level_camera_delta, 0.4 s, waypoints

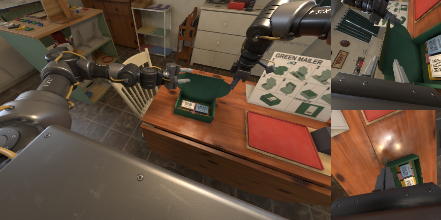R 338 385 421, 1 100 -1, -46 -1 -89, 2. L 116 348 460, 90 21 37, -10 95 -31, 40. Base. Head 20 55. Camera 1317, 0 81 58, 100 0 0

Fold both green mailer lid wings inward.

R500500500500500501498 L464464506465507530499 B500500500
